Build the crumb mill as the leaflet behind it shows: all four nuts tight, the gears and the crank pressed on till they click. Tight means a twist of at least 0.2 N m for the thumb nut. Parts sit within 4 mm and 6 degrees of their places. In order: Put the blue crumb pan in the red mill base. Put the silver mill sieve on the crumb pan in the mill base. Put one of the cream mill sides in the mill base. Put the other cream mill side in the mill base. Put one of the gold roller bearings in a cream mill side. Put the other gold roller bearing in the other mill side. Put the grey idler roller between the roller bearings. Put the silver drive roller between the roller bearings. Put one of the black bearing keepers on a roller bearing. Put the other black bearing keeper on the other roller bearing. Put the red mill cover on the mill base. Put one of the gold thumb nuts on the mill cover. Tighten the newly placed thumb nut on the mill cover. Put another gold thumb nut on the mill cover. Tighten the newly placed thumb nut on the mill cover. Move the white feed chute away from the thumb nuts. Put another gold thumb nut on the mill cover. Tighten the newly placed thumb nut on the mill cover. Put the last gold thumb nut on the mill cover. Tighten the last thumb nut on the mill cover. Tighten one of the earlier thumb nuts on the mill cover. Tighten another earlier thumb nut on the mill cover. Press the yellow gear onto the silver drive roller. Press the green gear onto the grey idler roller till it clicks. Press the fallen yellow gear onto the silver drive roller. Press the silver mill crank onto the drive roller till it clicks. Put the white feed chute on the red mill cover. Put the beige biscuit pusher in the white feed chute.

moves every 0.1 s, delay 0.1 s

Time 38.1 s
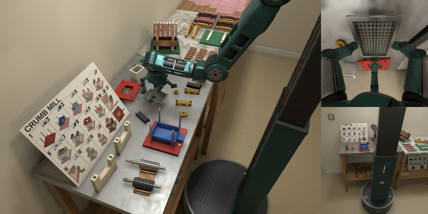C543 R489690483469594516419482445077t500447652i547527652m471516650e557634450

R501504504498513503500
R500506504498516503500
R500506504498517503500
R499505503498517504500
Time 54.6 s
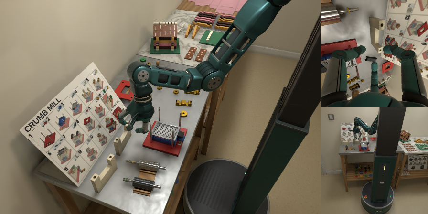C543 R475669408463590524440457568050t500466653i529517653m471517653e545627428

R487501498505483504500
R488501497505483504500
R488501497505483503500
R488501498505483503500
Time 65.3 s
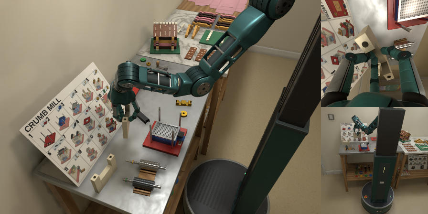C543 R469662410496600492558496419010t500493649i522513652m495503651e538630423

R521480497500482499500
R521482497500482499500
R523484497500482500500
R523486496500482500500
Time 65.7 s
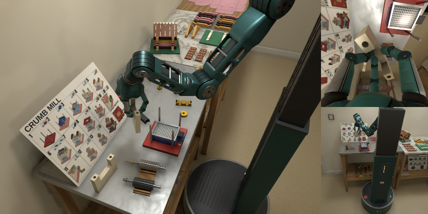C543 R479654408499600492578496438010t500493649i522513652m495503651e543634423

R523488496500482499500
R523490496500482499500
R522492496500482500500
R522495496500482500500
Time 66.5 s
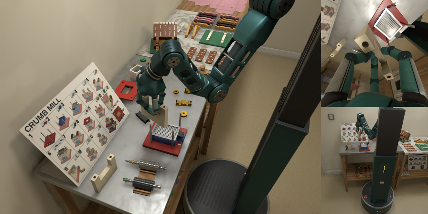C543 R498650405504600493599496488010t500493649i522513652m495503651e553641426

R514506497500484500500m517491488
R511508498500486499500
R507509499499488499500
R504509500499490500500
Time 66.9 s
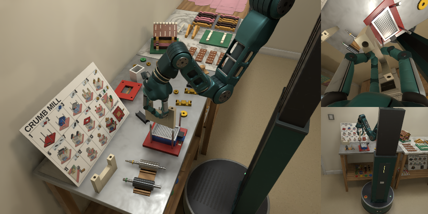C543 R503654404505600493599495510010t500493649i522513652m495503651e558643429

R503508500500492500500
R502507500500494500500
R501504500
R500500500500499500500
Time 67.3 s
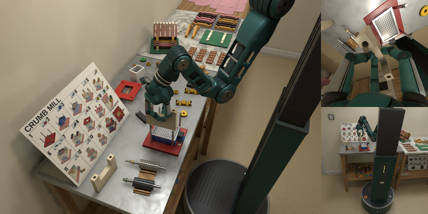C543 R503657404506600494598495519010t500493649i522513652m495503651e561645431

hold
hold
hold
R501500500503500501500
R501502500505500501500m517491488
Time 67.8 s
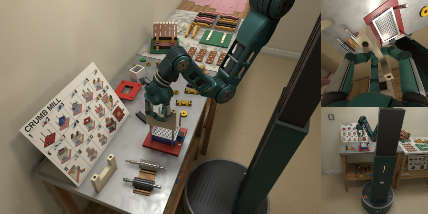C543 R503658404505600497598495519010t500493649i522513652m495503651e561645430

R501502499505499501500m517491488
R501501499504499501500i478487488m517491488
R501501500m517491488
Rm517491488
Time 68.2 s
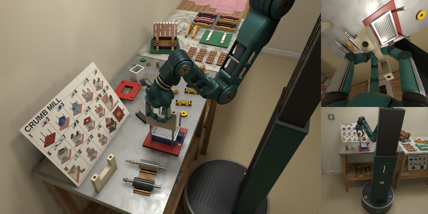C543 R504659404504600501598495520010t500493649i522513652m495503651e562645429

R501500501m517491488
R500501500m517491488
Ri478487488m517491488
Ri478487488m517491488
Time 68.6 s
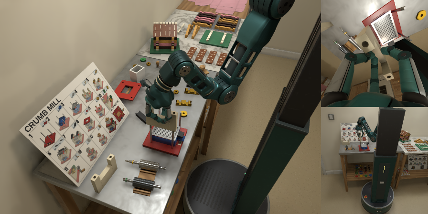C543 R504659404504600501598495520010t500493649i522513652m495503651e562645429

Ri478487488m517491488
Ri478487488m517491488
Ri478487488m517491488
Ri478487488m517491488
Ri478487488m517491488
Ri478487488m517491488
Ri478487488m517491489
R501499500i478487488m517491489
R501500500501500501500i478487488m517491488
R501502500i478487488m517491488
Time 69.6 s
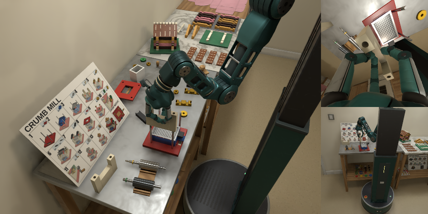C543 R504659404504600501598496520010t500493649i522513652m494503651e562645430

R501503500i478487488m517491488
R501503501i478487488m517491488
R500502501i478487488m517491488
R500501500i478487488m517491488
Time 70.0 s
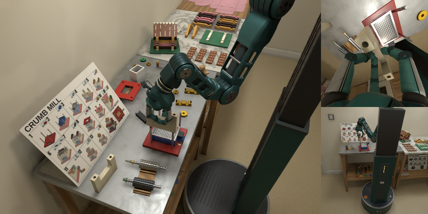C543 R504661404504600502598496520010t500493649i522513652m494503651e564645430

Ri478487488m517491488
Ri478487488m517491488
Ri478486488m517491488
Ri478486488m517491488
Ri478486488m517491488
Ri478486488m517491488
Ri478486488m517491488
Ri478486488m517491488
R500501500i478486488m517491488
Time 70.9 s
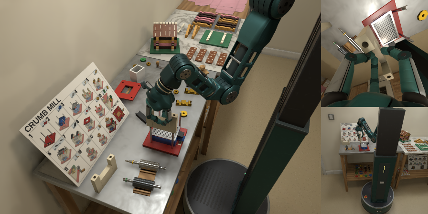C543 R504662404504600502598496520010t500493649i522513652m494503651e564646430

R500504500i478486488m517491488
R501506501i478486488m517491488
R501507501i478486488m517491488
R500506500i478486488m517491488
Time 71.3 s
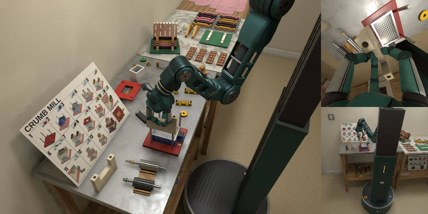C543 R504664404504600502598496520010t500493649i522513652m494503651e566646431

R500505500i478486488m517491488
R501504500i478486488m517491489
Ri478486488m517491489
Ri478486488m517491489
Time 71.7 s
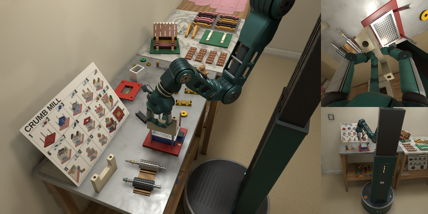C543 R504666404504600502598496520010t500493649i522513652m494503652e567646432

Ri478486488m517491488
Ri478486488m517491488
Ri478486488m517491488
Ri478486488m517491488
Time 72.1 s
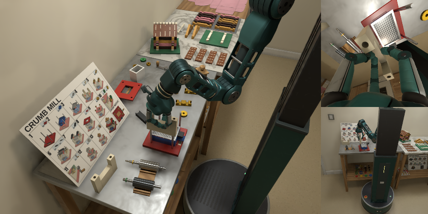C543 R504666404504600502598496520010t500493649i522513652m494503651e567647432

Ri478486488m517491488
R500501500i478486488m517491488
R500505500i478486488m517491488
R500508500i478486488m517491488
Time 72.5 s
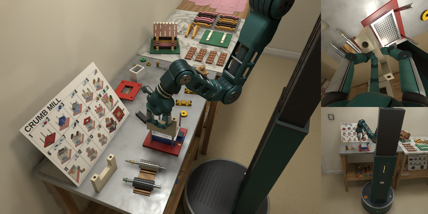C543 R504667404504600502598496520010t500493649i522513652m494503651e567647432

R501509500i478486488m517491488
R501509501i478486488m517491488
R500509500i478486488m517491488
R500509500i478486488m517491488
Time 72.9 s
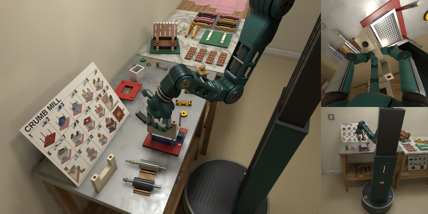C543 R504672404504600502598496520010t500493649i522513652m494503651e569647433

R501508501i478486488m517491488
R501506501i478486488m517491488
Ri478486488m517491489
Ri478486488m517491489
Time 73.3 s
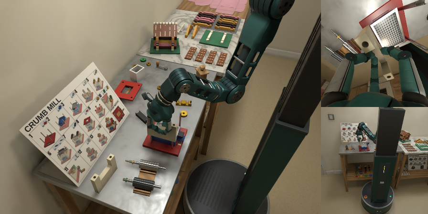C543 R504675404504600502598496520010t500493649i522513652m494503652e571648434

Ri478486488m517491488
Ri478486488m517491488
Ri478486488m517491488
Ri478486488m517491488
R500500500i478486488m517491488
R500504500i478486488m517491488
R500506500i478486488m517491489
R501506500i478486488m517491489
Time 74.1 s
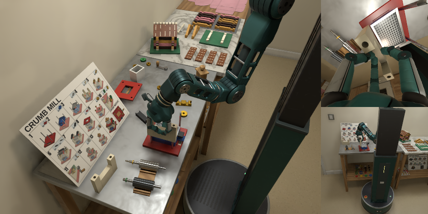C543 R504677404504600502598496520010t500493649i522513652m494503652e571648434

R501506500i478486488m517491489
R500506500i478486488m517491488
R500506500i478486488m517491488
R501505500i478486488m517491488
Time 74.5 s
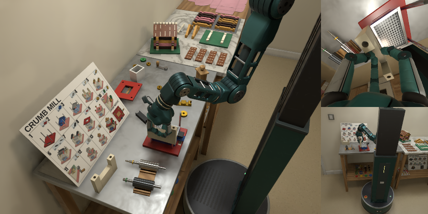C543 R504680404504600502598496520010t500493649i522513652m494503652e573648435

R501504500i478486488m517492488
Ri478486488m517492489
Ri478486488m517492489
Ri478486488m517492489
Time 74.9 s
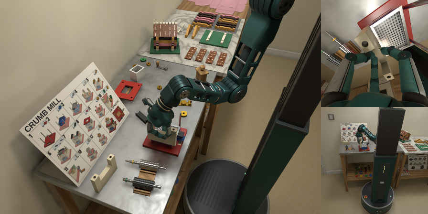C543 R504681404504600502598496520010t500493649i522513652m495503652e573648435

Ri478486488m517492489
Ri478486488m517492489
Ri478486488m517492489
Ri478486488m517492489
R500499500i478486488m517492489
R500504500i478486488m517492489
R501509500i478486488m517492489
R501511500i478486488m517492489
R501512500i478486488m517492489
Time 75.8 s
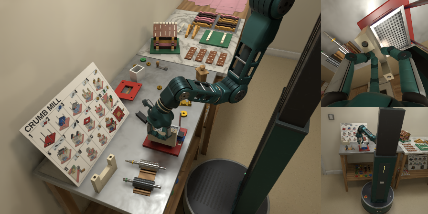C543 R504684404504600502598496520010t500493649i522513652m495503652e574649436

R501512500i478486488m517492489
R501510500i478486488m517492489
R501505500i478486488m517492489
Ri479486488m517492488
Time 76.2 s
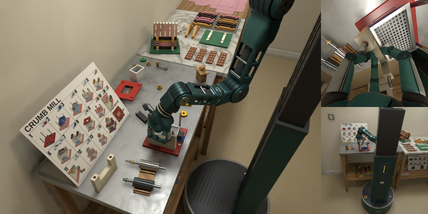C543 R504689404504600502598496520010t500493649i522513652m495503652e575649436

Ri479486488m517492488
Ri479486488m517492488
Ri479486488m517492489
Ri479486488m517492489
R501502500t500507496i483489492m513494492
Rt500502499i494496498m505498498
Rt500499500i501500500m499500500
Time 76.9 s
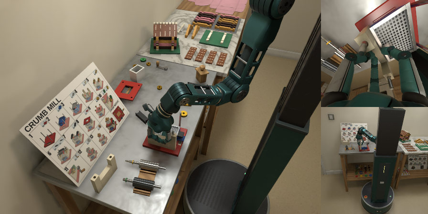C543 R504689404503600502598496520011t500492650i523513652m494503652e575649436

Rt500499500m499501500
Rt500498500i501501500m498501500
Ri502501500m498501499
Rt500492500i505503500m494504499
Rt500483502i511507501m482511500
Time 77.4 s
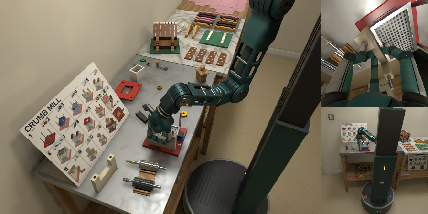C543 R504689404503600502598496520016t500489650i524514652m492505652e575649436

Rt500482502i516509501m477513500
R500501501t500487502i516509501m485508501
Ri504502500m495503501
Ri497498500
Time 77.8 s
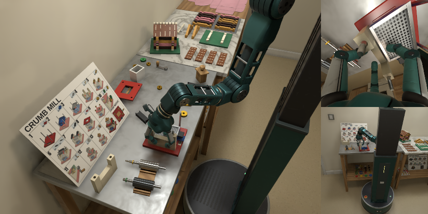C543 R504690404504600502598496520056t500470652i539523652m472516652e576649436

Rt500499500i493496500
Ri494496500
Ri495497500
Ri495497500
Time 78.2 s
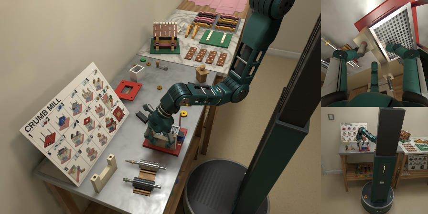C543 R504689404504600502598496520050t500469652i533519653m473516652e576649436

Ri496497500
Ri496498500
hold
hold
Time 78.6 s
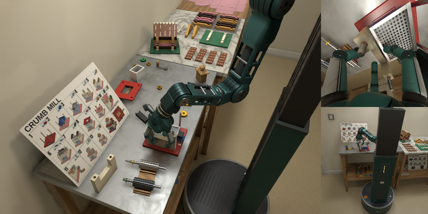C543 R504689404504600502598496520047t500469652i528516652m473516652e576649436

R500490500
R500478500
R500467500
R500461500
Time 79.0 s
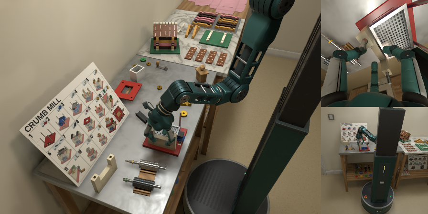C543 R504683404503600502598496520046t500469652i527516652m473516652e573648435

R499460502500504499500
R497462507500508499500
R495464518500512500500
R492465529501515500500
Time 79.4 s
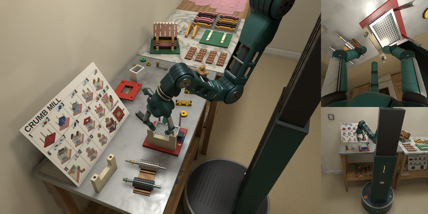C543 R503666406504600501599496512046t500469652i527516652m473516653e566646432

R490469539501516499500
R489474545500516499500
R488478548500516499500
R487481549501515500500
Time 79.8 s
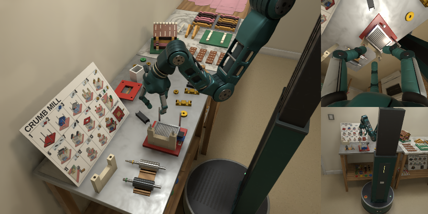C543 R498652426504600499599496485046t500469652i527516652m473516653e556643435

R486485550501514500500
R487487550501514500500
R487489551501514500500
R487491551501514500500
